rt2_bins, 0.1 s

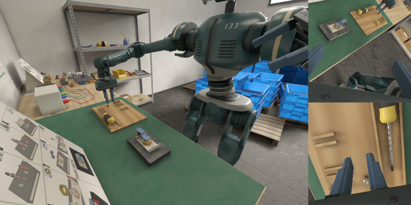R 461 -396 74, -2 9 -100, 100 0 -2, 22. L 284 230 350, 34 -77 -55, -75 -57 34, 110. Base. Camera 716 337 388, -56 -72 -42, -78 63 -3

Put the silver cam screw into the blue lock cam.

0 127 115 126 123 128 128 203 128 128 128 128 128 128 0 128 128 128
